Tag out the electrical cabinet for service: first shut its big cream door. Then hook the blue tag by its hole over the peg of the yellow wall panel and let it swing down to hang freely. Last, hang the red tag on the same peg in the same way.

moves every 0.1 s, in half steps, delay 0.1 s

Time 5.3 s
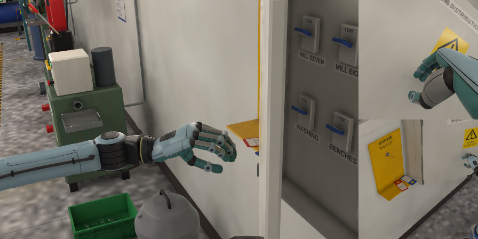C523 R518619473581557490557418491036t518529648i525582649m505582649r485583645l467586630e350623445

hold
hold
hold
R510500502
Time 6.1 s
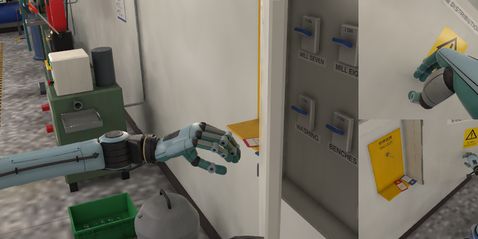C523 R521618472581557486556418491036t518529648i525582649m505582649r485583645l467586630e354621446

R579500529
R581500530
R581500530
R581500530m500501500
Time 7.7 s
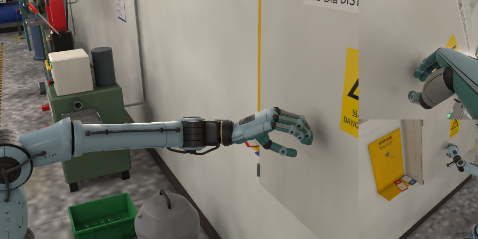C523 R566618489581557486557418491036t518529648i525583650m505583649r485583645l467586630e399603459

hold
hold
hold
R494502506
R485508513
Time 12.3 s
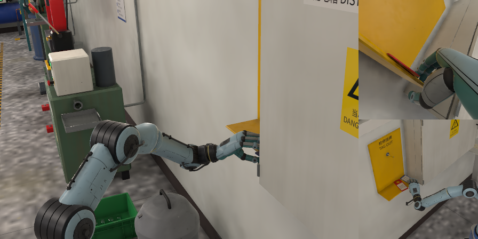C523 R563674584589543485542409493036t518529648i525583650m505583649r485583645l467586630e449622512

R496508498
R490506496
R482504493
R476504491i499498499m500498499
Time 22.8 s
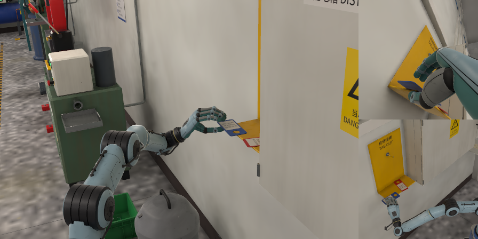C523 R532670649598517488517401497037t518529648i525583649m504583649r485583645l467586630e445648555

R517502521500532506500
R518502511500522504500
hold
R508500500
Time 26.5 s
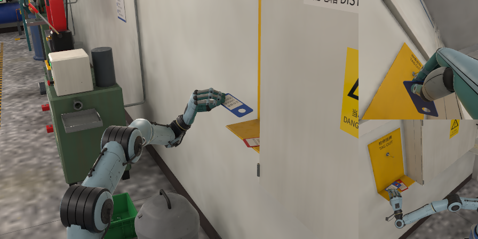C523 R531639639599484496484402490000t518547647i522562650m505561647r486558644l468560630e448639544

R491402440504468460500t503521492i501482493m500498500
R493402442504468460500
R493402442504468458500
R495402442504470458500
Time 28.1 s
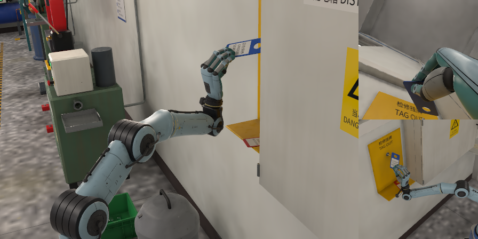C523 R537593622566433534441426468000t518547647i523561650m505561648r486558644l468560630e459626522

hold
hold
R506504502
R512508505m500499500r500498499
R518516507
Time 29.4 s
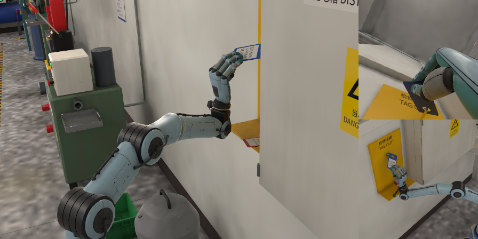C523 R544598625566433534441426468000t518547647i523561650m505561649r485558645l468560630e465631526

R528504509
R524500507
R520500507
hold
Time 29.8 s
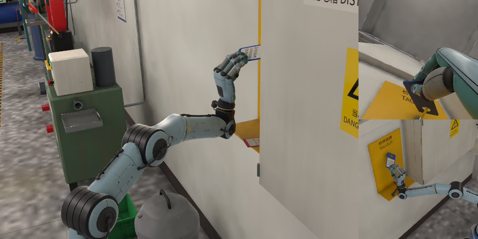C523 R548598627566433534441426468000t518547647i523561650m505561649r485558645l468560630e468633529

R506500502
hold
hold
hold
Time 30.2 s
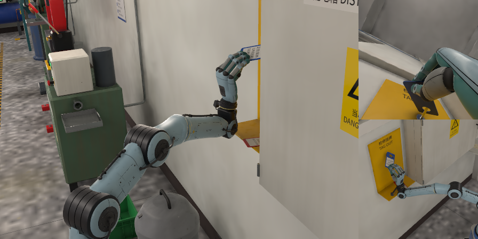C523 R550598627566433534441426468000t518547647i523561650m505561649r485558645l468560630e469634529

Rt503516494i500486494m500499499r500499499
Rt501506499i500495499m500499500r500499500
Rt500499500i500501500m500501500r500501500
Rl500501500
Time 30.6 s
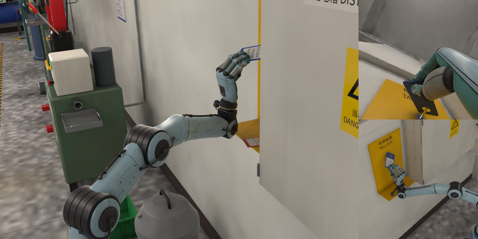C523 R550599627566433534441426468000t518546648i523562650m505561649r485559645l468560630e469634529

Rt500499500m500501500r500501500l500502500
Rt500499500i499500500m500502500r500502500
Rt500497500i499503500m500504500r500503500l500504500
Rt500493500i500507499m500508500r500509500l499508500
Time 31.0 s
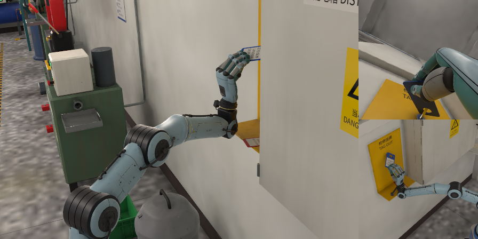C523 R550599627566433534441426468002t518544648i523564650m505563649r485560645l468562630e469634529

Rt500489500i501513500m500511500r500511500l500515500
Rt500490500i502514500m500511500r500514500l500511500
Ri502507499r500510500l500508500
Rt500498500i501501499l500505500
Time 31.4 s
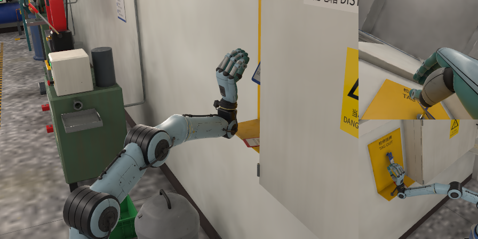C523 R550599627566433534441426468025t518533648i524577650m505575649r485574644l467575630e469634529

Rt500501500
Rt500502500
hold
hold
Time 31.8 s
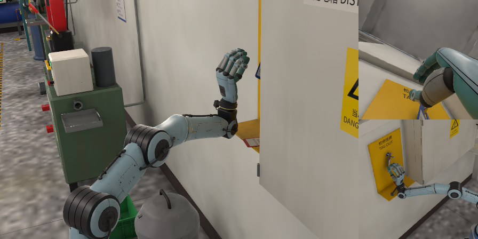C523 R550599627566433534441426468026t518534648i525576649m505577649r485577645l467579630e469634529

R496504498500500502500t500497500i500504500m500503500r500503500l500504500
R492512496t500495500i500506500m500506500r500506500l500506500
R484522493498500506500
R480534489495502512500
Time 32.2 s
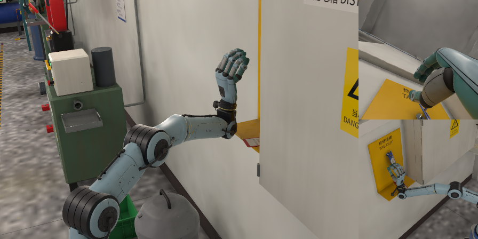C523 R549599627566433534442425468033t518531648i525581649m505581649r485581645l467584630e468634529

R473546483493504518500
R467556477491506524500
R463570470489508532500
R459574466486508539500
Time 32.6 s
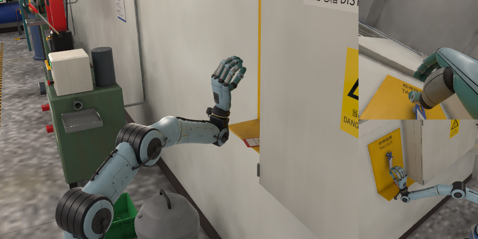C523 R545607624573441535448419472036t518529648i525582649m505583649r485583645l467585630e464631526

R460580462486510543500
R460584460484510545500
R460584458484512547500
R460584458484512547500
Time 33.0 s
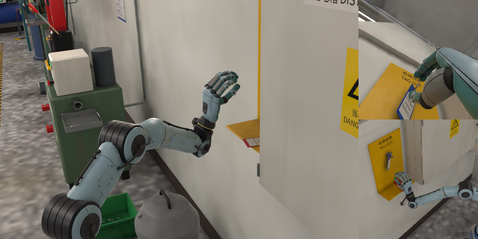C523 R540620619585462535467408481036t518529648i525582649m505583649r485583645l467585630e453625518

R462584458484512547500
R464586460484510547500
R470586461482510547500
R478588463482510547500
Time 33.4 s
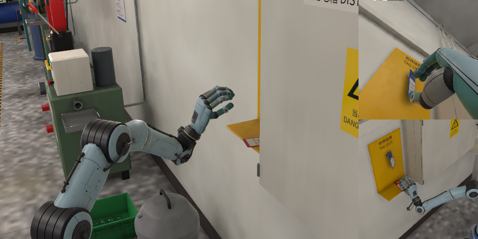C523 R535635612594487532489401490036t518529648i525582649m505583649r485583645l467585630e444619509

R483590465482512547500
R489592468484512547500
R493592470484512547500
R495592470484510547500
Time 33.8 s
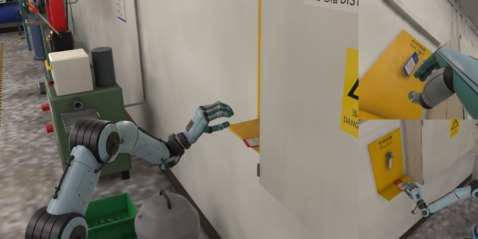C523 R532650607595513527514401499036t518529648i525582649m505583649r485583645l467585630e438616503

R497590470484510547500
R501588472484510545500
R517576479484510539500
R539560488489508532500
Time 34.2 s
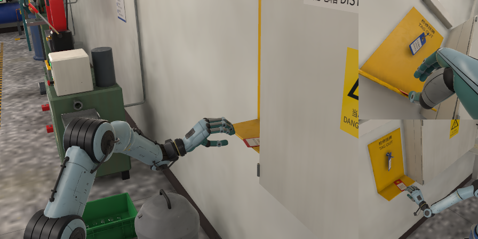C523 R532665602591537520537407506036t518529648i525582649m505583649r485583645l467585630e435613500

R562540499491504522500
R580522507495502512500
R588510512
R584504512
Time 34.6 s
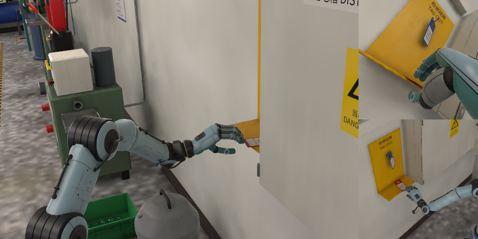C523 R541672601586548516548413509036t518529648i525582649m505583649r485583645l467585630e438613501

R570502509
R550500508
R530498505
hold
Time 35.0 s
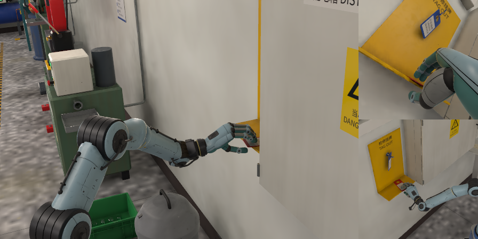C523 R552672603586549515548413509036t518529648i525582649m505583649r485583645l467585630e443615505

hold
R502500500
hold
hold
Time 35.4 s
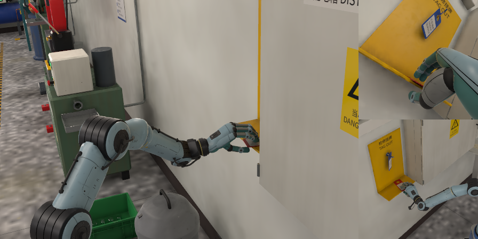C523 R553672603586549516548413509036t518529648i525582649m505583649r485583645l467585630e444615506

hold
hold
hold
hold
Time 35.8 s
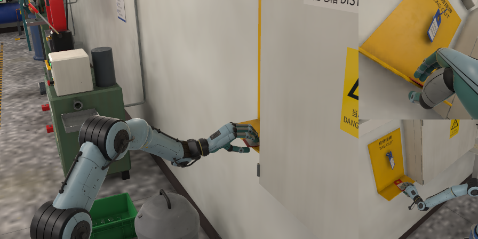C523 R553673603586549516548413509036t518529648i525582649m505583649r485583645l467585630e444615506

hold
hold
hold
hold
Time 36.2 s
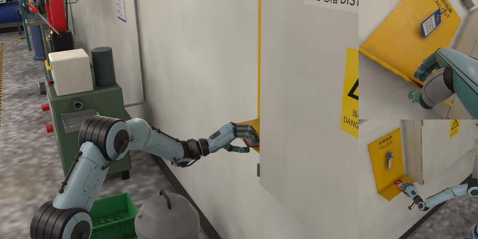C523 R553673603586549516548413509036t518529648i525582649m505583649r485583645l467585630e444615506

hold
hold
hold
hold
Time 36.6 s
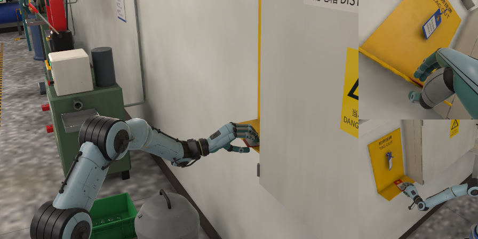C523 R553673603586549516548413509036t518529648i525582649m505583649r485583645l467585630e444615506

hold
hold
hold
hold
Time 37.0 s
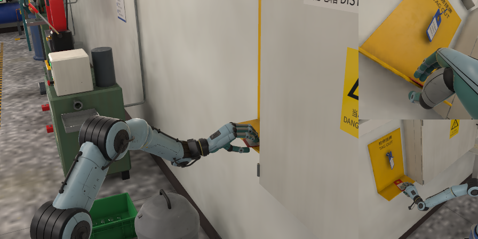C523 R553673603586549516548413509036t518529648i525582649m505583649r485583645l467585630e444615506

hold
hold
hold
hold
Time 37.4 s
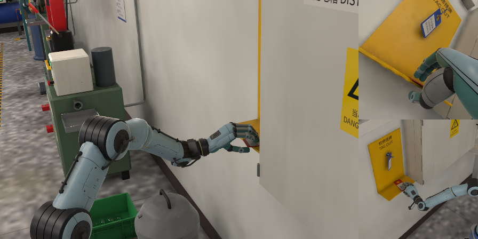C523 R553673603586549516548413509036t518529648i525582649m505583649r485583645l467585630e444615506

hold
hold
hold
hold
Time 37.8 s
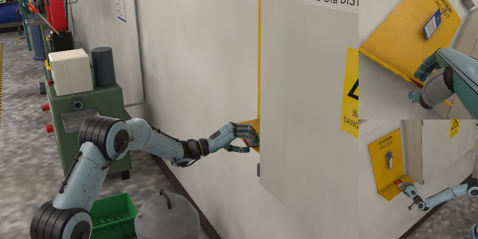C523 R553673603586549516548413509036t518529648i525582649m505583649r485583645l467585630e444615506

hold
hold
hold
hold
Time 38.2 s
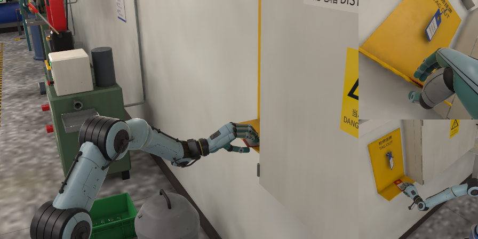C523 R553673603586549516548413509036t518529648i525582649m505583649r485583645l467585630e444615506

hold
hold
hold
hold
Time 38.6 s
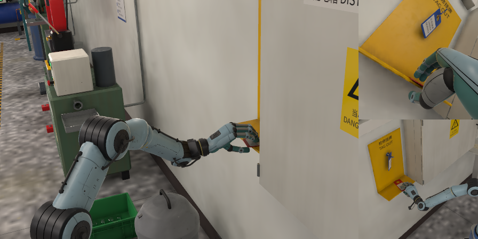C523 R553673603586549516548413509036t518529648i525582649m505583649r485583645l467585630e444615506

hold
hold
hold
hold
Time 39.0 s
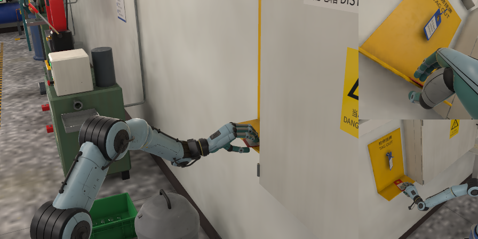C523 R553673603586549516548413509036t518529648i525582649m505583649r485583645l467585630e444615506

hold
hold
hold
hold
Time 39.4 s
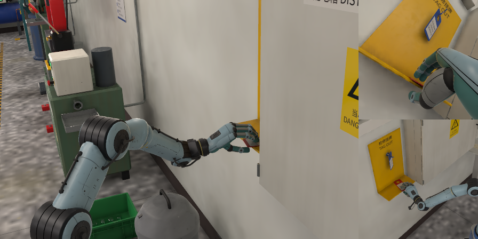C523 R553673603586549516548413509036t518529648i525582649m505583649r485583645l467585630e444615506

hold
hold
hold
hold
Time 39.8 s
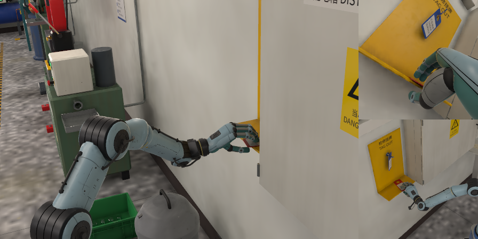C523 R553673603586549516548413509036t518529648i525582649m505583649r485583645l467585630e444615506

hold
hold
R502502500
R502506500
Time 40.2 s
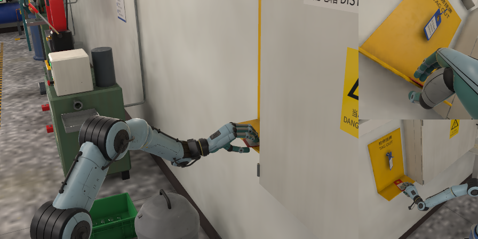C523 R553673603586549516548413509036t518529648i525582649m505583649r485583645l467585630e444615506

R502510500
R502512500
R502512500
R500510500
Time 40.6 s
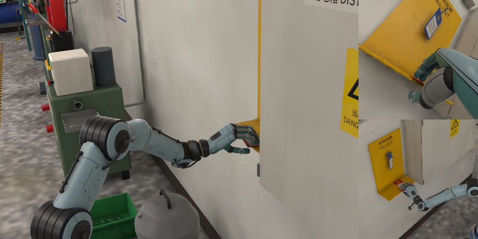C523 R553674603586549516548413509036t518529648i525582649m505583649r485583645l467585630e444616507

R496508498
R488506495500500498500
R480506493500500494500i501499500
R472506491502500492500m500498500
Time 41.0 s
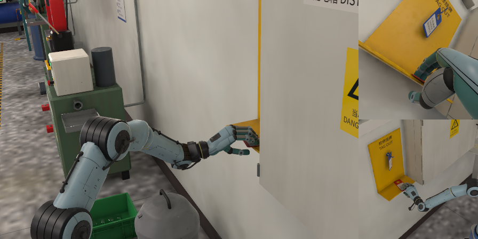C523 R552675603586548516547412509037t518529648i525584649m505584649r485583645l467585630e444616507

R472506491502500492500
R476504491500500494500i500498500
R484498493500500494500i500497500m500497500
R492494496500500494500
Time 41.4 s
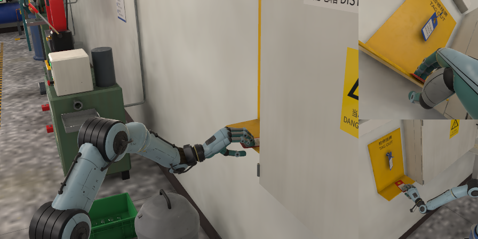C523 R549675602588544516544410508038t518529648i526584649m505584649r485583645l467585630e443616506

R494488498503500488500
R492486498503500484500
R488484495505500476500i499500500
R482486491505500470500m500501500
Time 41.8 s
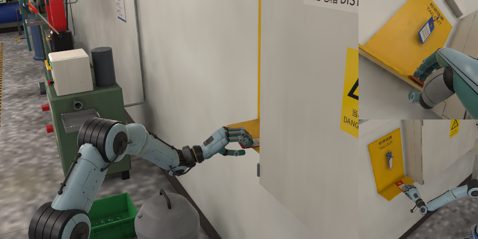C523 R548673601591539516538408507035t518529648i525581649m505581649r485583645l467585630e443617506

R482490491505500468500i500501500
R484494491505500472500
R488496495503500480500
hold
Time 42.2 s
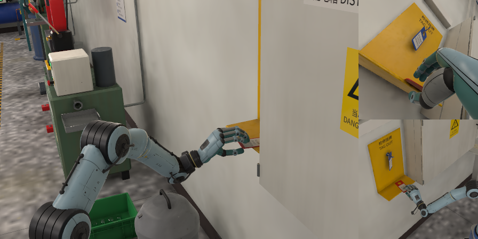C523 R545671600596524517523403505036t518529648i525582649m505582649r485583645l467585630e444620508

hold
R500500500
hold
hold
Rt500502501i500496500m500496500r500497500l500497500
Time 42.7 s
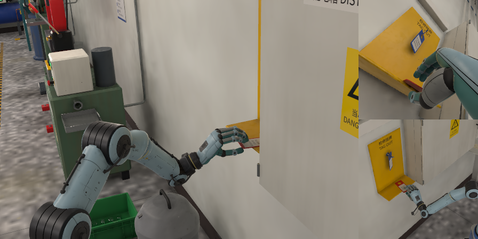C523 R545671600596521517520402504036t518529648i525582649m505582649r485583645l467585630e444621509

Rt500504501i500494500m500494500r500495500l500495500
Rt500504500
Rt500506500i500494500m500494500r500495500l500495500
Rt500506500i500494500m500494500r500495500l500495500
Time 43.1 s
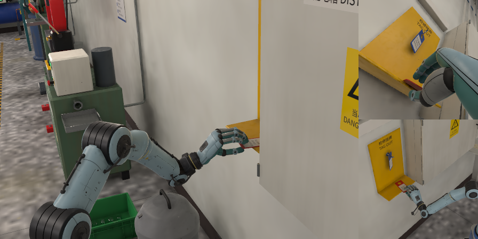C523 R545671600596521517520402504027t518533648i525577649m505577649r485579645l467581630e444621509

Rt500505500i500494500m500494500r500495500l500495500
Rt500505500i500494500m500494500r500495500l500494500
Rt500506500i500494500m500494500r500495500l500494500
Ri500494500m500494500r500495500l500494500
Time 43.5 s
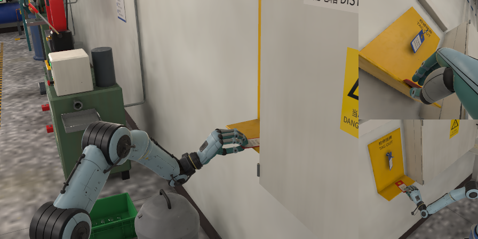C523 R545671600596521517520402504013t518539648i525569650m505569650r485572645l467574630e444621509

Rt500506500i500493500m500494500r500495500l500494500
Rt500506499i500494499m500494499r500495500l500494500
Rt500506499r500495500l500495500
R500496500500500498500t500505498i499496499m500498499r500494500l500495500
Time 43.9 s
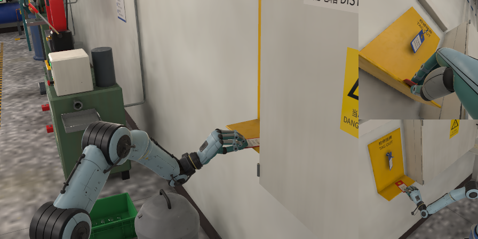C523 R545671600596521517520402504000t518545648i525562650m505563650r485566645l467566630e444621509

R498488500500500496500t501514495i499492497m500497498r500492500l500494500
R496474498501498488500t502522491i499488495m500494497
R494454498499496480500t503524490i499487494r501496498
R490436498497494472500i499486494m501494497r501496498
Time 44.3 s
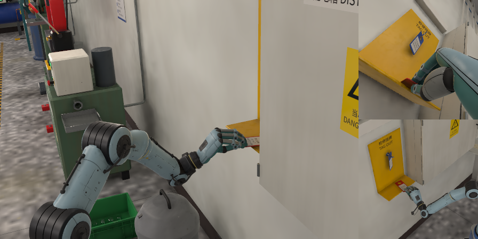C523 R544668599597517518517402504000t518547648i525562649m504561649r485559645l467560630e444621509

R484418497498494462500i498486494
R480406497496492456500t502522491i498485494r500498499
R476400497496492450500r501497499
R476396499496492448500
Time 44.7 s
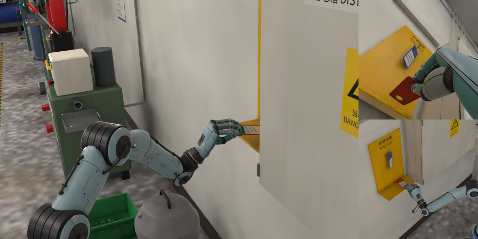C523 R542655599598499521498400506000t519548647i525563650m505561649r485559645l467560630e445620507

R476394499496492446500
R476394499496490446500
R478396497496490446500
R478400497496490446500
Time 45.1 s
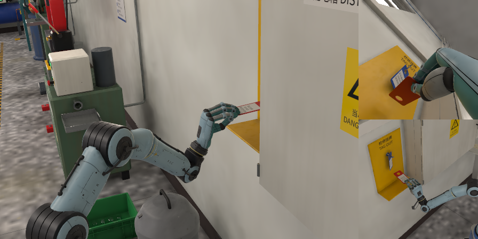C523 R538638599593473525470405508000t519548647i526563650m505561649r486559645l467560630e446619504

R480400497496490446500
R482402499496490448500
R484404499496490448500
R494410502496492454500
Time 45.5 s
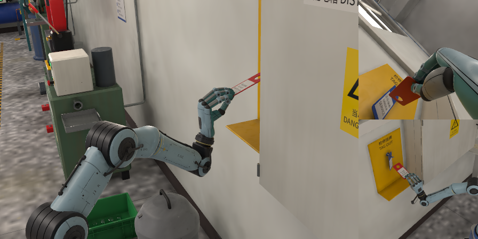C523 R534621599581449530445417508000t519548647i526563650m505561649r486559645l467560630e449619502

R506420504496492460500t501521492i498484493
R520430509497494470500
R532442511499496478500
R534454511499498486500
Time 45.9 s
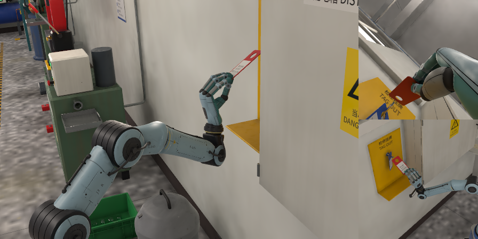C523 R535608600567434534429430507000t519548647i525562650m505561649r486559645l467560630e453618502

R532466509
R522478507498498496500
hold
R504494500500500498500
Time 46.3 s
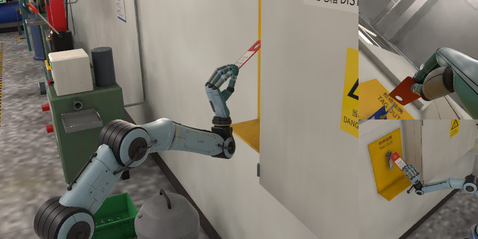C523 R539603602564431535425434506000t519548647i525562650m505561649r486559645l467560630e457619504

R502498500
hold
hold
hold
R504504500
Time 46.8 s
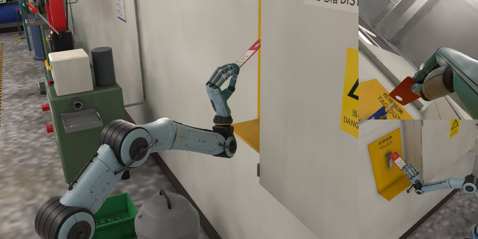C523 R539602602564431535425434506000t519548647i525562650m505561649r486559645l467560630e457619504

R510508500m500496498r500496498
R518516503
R524520503
R526522505
